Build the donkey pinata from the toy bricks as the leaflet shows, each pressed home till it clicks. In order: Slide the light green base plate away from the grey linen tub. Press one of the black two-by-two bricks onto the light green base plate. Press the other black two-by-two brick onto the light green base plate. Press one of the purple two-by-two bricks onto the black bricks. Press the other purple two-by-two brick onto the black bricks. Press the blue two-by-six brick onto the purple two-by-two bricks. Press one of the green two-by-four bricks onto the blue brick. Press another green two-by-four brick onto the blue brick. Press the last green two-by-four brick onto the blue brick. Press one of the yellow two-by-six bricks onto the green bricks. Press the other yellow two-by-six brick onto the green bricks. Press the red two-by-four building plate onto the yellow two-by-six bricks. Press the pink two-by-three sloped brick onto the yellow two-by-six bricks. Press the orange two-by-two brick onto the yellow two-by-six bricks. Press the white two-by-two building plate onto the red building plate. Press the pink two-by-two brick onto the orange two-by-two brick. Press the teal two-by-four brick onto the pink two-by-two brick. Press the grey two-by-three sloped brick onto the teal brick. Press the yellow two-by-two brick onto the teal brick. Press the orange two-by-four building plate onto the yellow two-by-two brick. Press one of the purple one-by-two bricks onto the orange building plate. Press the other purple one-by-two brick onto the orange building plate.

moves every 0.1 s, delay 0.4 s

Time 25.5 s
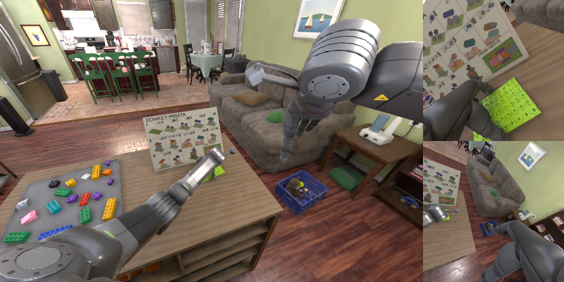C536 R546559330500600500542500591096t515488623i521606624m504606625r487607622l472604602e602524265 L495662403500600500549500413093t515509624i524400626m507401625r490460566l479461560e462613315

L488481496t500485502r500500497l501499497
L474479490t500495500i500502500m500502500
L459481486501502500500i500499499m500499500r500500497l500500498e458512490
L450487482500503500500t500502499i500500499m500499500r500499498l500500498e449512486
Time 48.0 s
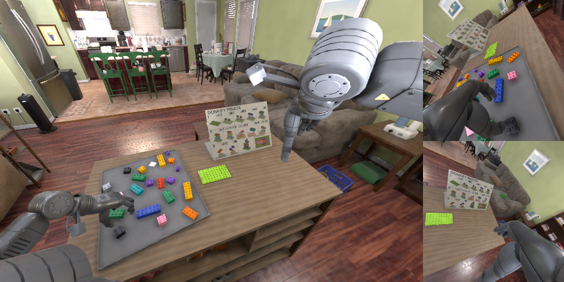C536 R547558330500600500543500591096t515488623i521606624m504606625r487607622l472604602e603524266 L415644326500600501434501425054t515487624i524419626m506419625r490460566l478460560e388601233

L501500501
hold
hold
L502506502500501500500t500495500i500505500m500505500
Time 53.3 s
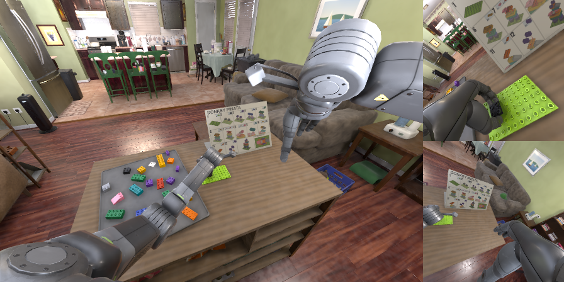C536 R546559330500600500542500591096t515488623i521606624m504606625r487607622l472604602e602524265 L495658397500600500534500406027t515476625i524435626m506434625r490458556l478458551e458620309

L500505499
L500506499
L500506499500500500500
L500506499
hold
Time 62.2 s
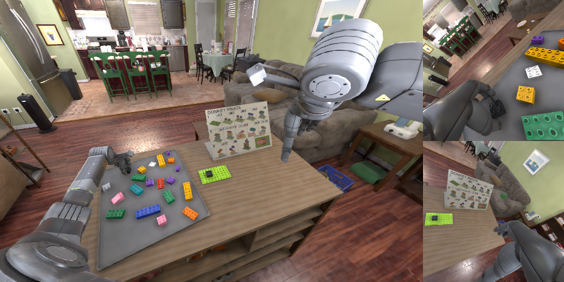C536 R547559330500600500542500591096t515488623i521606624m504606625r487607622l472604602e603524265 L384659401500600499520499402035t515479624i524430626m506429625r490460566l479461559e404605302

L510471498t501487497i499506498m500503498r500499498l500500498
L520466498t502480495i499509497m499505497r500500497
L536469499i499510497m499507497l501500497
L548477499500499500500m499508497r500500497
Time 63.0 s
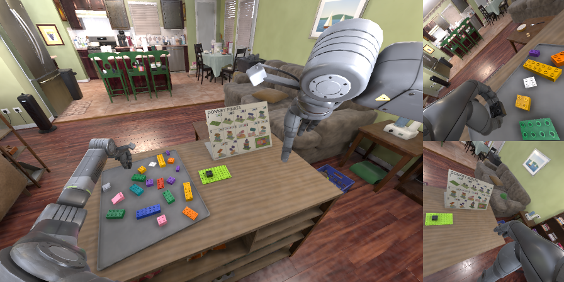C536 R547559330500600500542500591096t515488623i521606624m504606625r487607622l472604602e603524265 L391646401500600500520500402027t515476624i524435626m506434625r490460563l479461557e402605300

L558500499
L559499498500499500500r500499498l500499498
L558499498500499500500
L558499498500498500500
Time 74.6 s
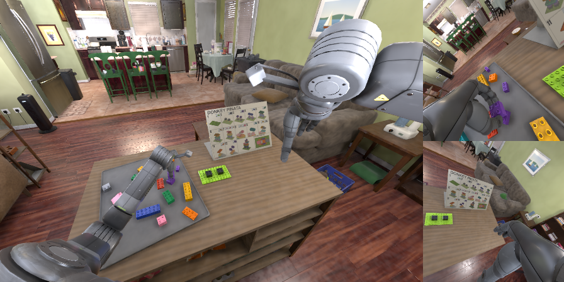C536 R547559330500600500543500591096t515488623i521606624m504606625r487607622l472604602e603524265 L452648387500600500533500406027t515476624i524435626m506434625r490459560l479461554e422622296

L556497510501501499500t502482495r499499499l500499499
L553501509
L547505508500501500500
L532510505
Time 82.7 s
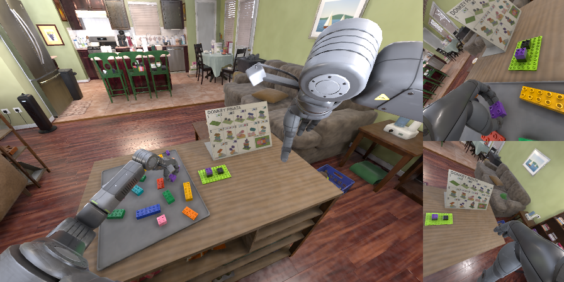C536 R547559330500600500542500591096t515488623i521606624m504606625r487607622l472604602e603524266 L452652386500600500461500408031t515479624i523434626m506433626r490460566l479461560e407614294

L556489513501479501500t501483496i499508498m500508497r500500497
L556490513501479501500t501483496i499510498m499509497r500500497l501499497
L557490513501479500500
L556491513500479500500r500500497
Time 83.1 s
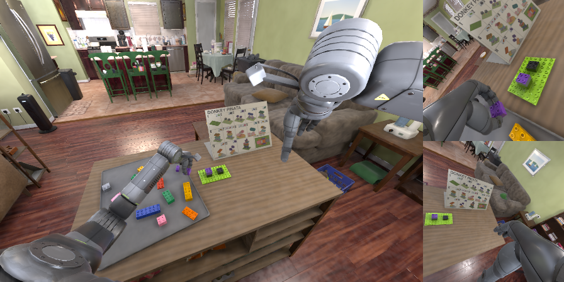C536 R547559330500600500543500591096t515488623i521606624m504606625r487607622l472604602e603524265 L472646391500600499485499401027t515476624i523434625m506434625r490460564l479461558e423617303

L554494512500481500500i499509497r500500497l500500498
L548499511501484500500
L534508507501490500500t501482495r500499497l500500498
L519512504
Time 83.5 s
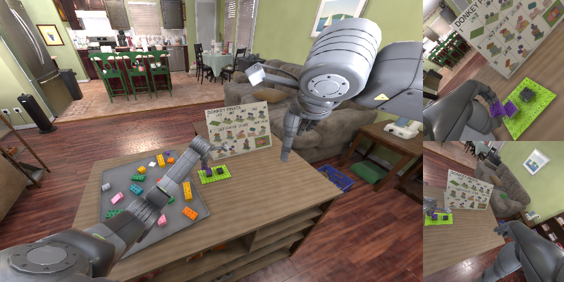C536 R546559330500600500543500591096t515488623i521606624m504606625r487607622l472604602e602524265 L493643397500600500513500401027t515476624i523435626m506434625r490460561l479460555e446617311

L507510501
Lr500499499l500499499
hold
hold
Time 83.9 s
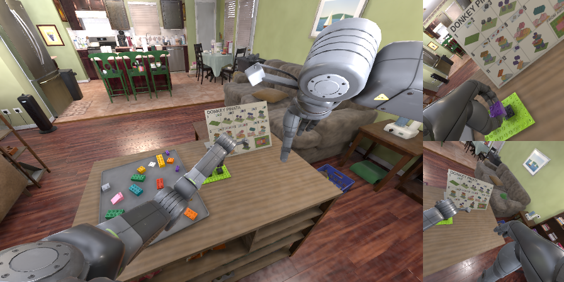C536 R546559330500600500543500591096t515488623i521606624m504606625r487607622l472604602e602524265 L509644401500600500532500405027t515476624i524435625m506435625r490460558l479460553e467610316

Lr499499499l500499499
hold
hold
L498498499
hold
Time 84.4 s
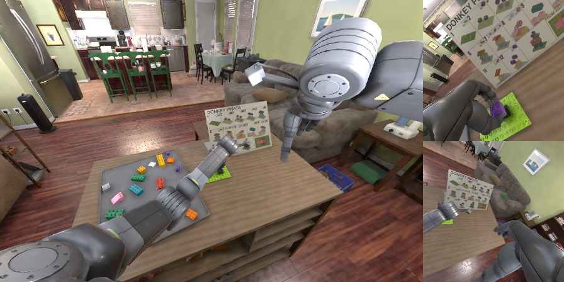C536 R546559330500600500542500591096t515488623i521606624m504606625r487607622l472604602e602523265 L511646401500600500531500405027t515476624i524435625m506435625r490459557l478459552e469610316

hold
hold
L501501500501500502500
L501503500502500503500
L501506500
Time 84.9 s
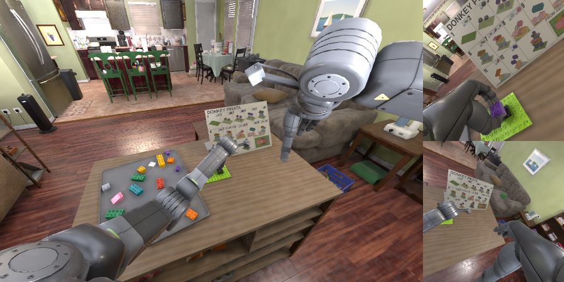C536 R546559330500600500543500591096t515488623i521606624m504606625r487607622l472604602e602524265 L510646402500600500531500405027t515476624i524435625m506435625r490458556l478458551e469610316

L500510499
L500513499
L500513499
L500509499
L500504499
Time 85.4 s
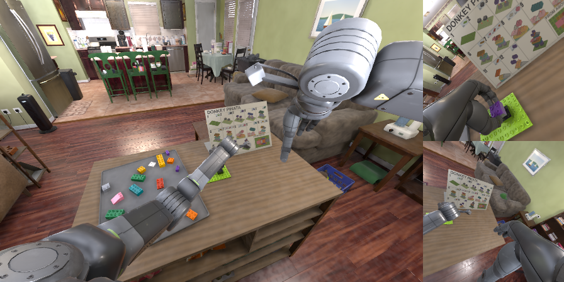C536 R546559330500600500543500591096t515488623i521606624m504606625r487607622l472604602e602524265 L511647402498600502531502405027t515476624i524435625m506435625r490458556l478458551e469610316

hold
hold
L500502498t502476493i498512496m500511496r500499500
L500504499t503474492i498513496m500512495
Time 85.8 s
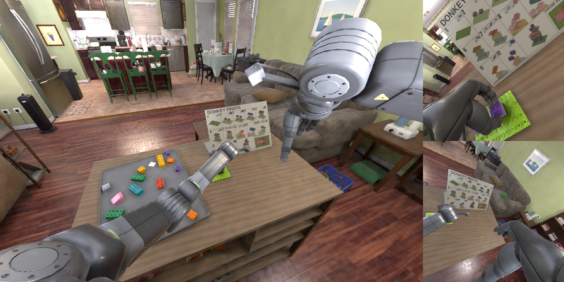C536 R546559330500600500542500591096t515488623i521606624m504606625r487607622l472604602e602524265 L511652402498600502531502405027t515476624i524435625m506435625r490458556l478458551e470611315

L500506499
L500507498
L499508498
hold
L499506498
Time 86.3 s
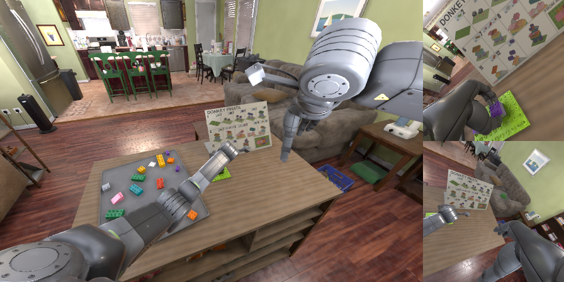C536 R546559330500600500542500591096t515488623i521606624m504606625r487607622l472604602e602524266 L511653402498600502531503405026t514476624i523435625m506435625r490458556l478458551e470611315

hold
L499505498
L499503498
L499502499
L499501499
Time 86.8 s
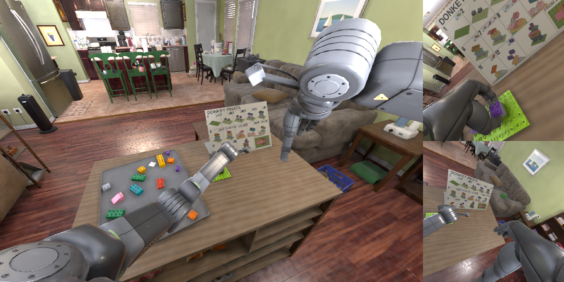C536 R546559330500600500542500591096t515488623i521606624m504606625r487607622l472604602e602524266 L511654403498600502531503405026t514476624i523435625m506435625r490457556l478458551e470611316

hold
hold
L500500498t501486497i499507498m500506498
Lt499500500i500501500m500501500
L500499498t500501500i500499500m500499500
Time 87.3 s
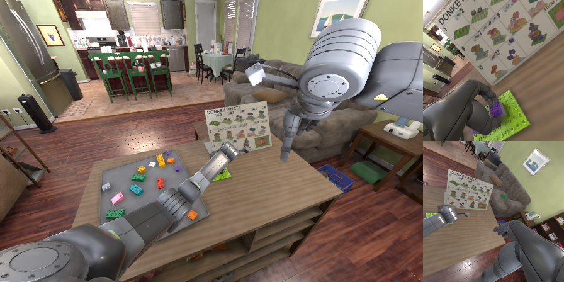C536 R546559330500600500542500591096t515488623i521606624m504606625r487607622l472604602e602524266 L511653403498600502531503405026t515476624i523435625m506435625r490457556l478458551e470611316

Lt500501500i500498500m500498500
L499498498t500501500i500498500m500498500
L499495499t500502500i500497500m500497500
L498491498t500508500i500491500m500491500r500500503l500501503
L496486496t501510500i500488500m500488500r500501504
L485483488t501507500i500490500m500490500r500502507l501502506
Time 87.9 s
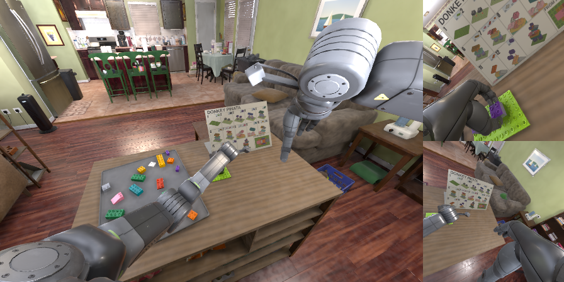C536 R546559330500600500542500591096t515488623i521606624m504606625r487607622l472604602e602524265 L511653402498600502531502405030t514478624i523433625m507433625r490457556l478458551e470611315

L473481480500499501500m500494500l500501504
L462486472r500500504l500500503
L457491467499499500500r500500502l500500502e457522482
L453497464r500500502e453521478
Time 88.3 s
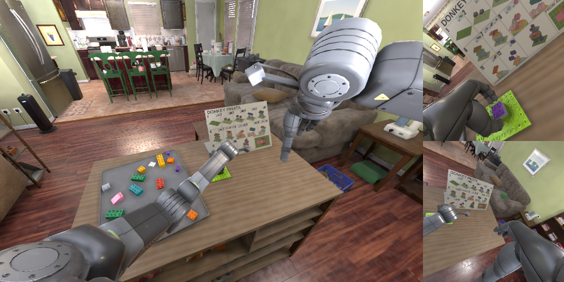C536 R546559330500600500542500591096t515488623i521606624m504606625r487607622l472604602e602524265 L510651401498600502531502405044t514484625i523425625m507425625r490458558l478459553e469611315

L453499464e453518475
L454500465499500499500l501500501
L454500465499499499500r500500501
L453499465
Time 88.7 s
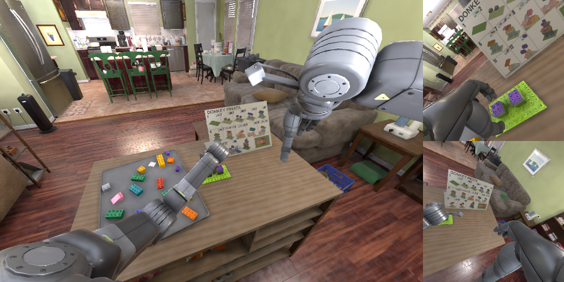C536 R546559330500600500542500591096t515488623i521606624m504606625r487607622l472604602e602524265 L497646392497600502532503405053t515487624i523420625m507419625r490459564l478460557e456619310

L454500464l500501501
L454500465
L454500465499499500500
L454499465e457496463
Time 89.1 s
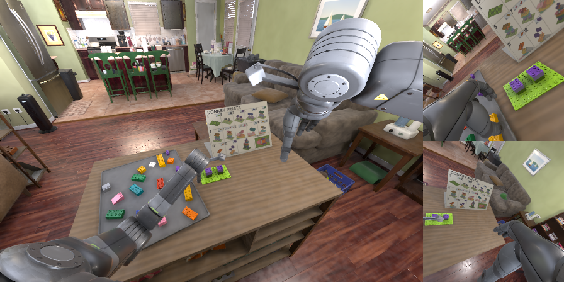C536 R546559330500600500542500591096t515488623i521606624m504606625r487607622l472604602e602524265 L479646378498600501533502406053t515488624i523420625m507419625r490459565l479460559e438626299

L455500464499499499500e457492460
L455500465
L455502466
L458505468
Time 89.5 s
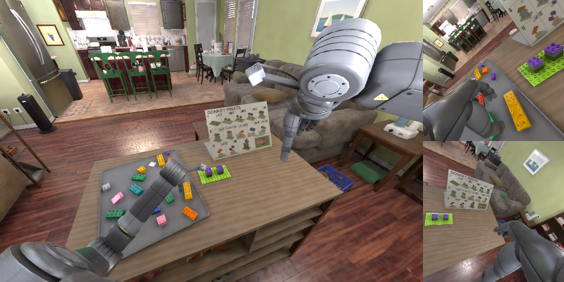C536 R546559330500600500542500591096t515488623i521606624m504606625r487607622l472604602e603524266 L461646365499600501534501406053t515488624i523420625m507419625r490459566l478461560e422627285

L463510471500499500500
L476513480
L487515489
L496510497
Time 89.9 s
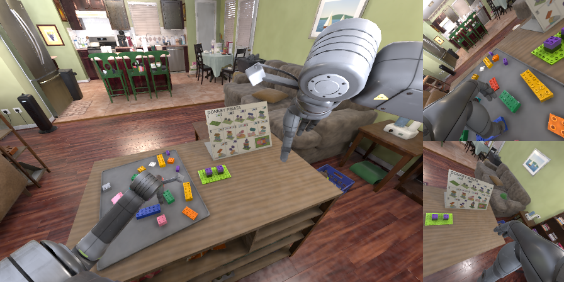C536 R547559330500600500542500591096t515488623i521606624m504606625r487607622l472604602e603524266 L443646352500600500534500406053t515488624i523420625m507419625r490459566l478461560e406624269

L499505499
hold
hold
hold
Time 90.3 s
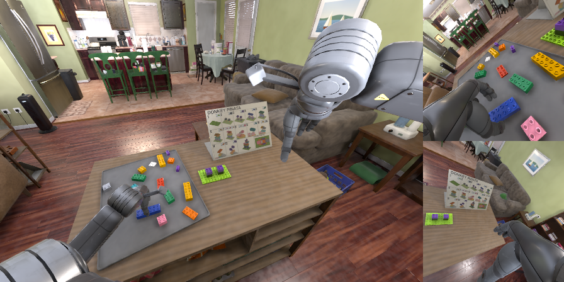C536 R547559330500600500542500591096t515488623i521606624m504606625r487607622l472604602e603524266 L433651343500600501535500406053t515488624i523420625m507419625r490459566l478461560e401620254

hold
hold
L502499501
hold
L502499500
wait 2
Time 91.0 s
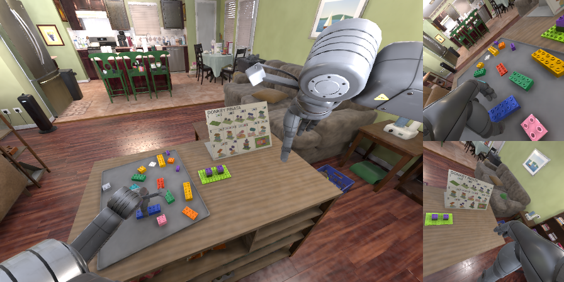C536 R547559330500600500543500591096t515488623i521606624m504606625r487607622l472604602e603524266 L432653343500600500535500406053t515488624i523420625m507419625r490459566l478461560e401620253

L501505499t500495500i501505500m500505500
L500512499
L500514499t500495500i500505500m500505500
L500512500t500496500i500505500m500505500
L501506500t500496500i500505500m500505500
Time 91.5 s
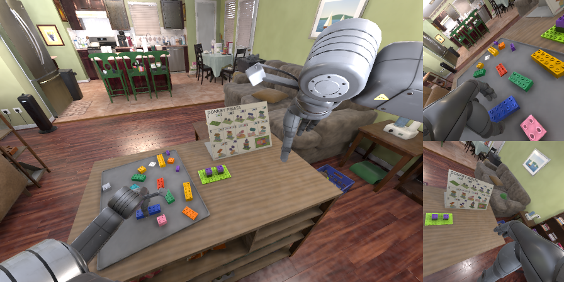C536 R547559330500600500542500591096t515488623i521606624m504606625r487607622l472604602e603524266 L433653343500600500535500406053t515488624i523420625m507419625r490459566l478461560e401621253

Lt500496500i500505500m500505500
Lt500496500i500505500m500505500
Lt500495500i500505500m500505500
Lt500495500i500505500m500505500
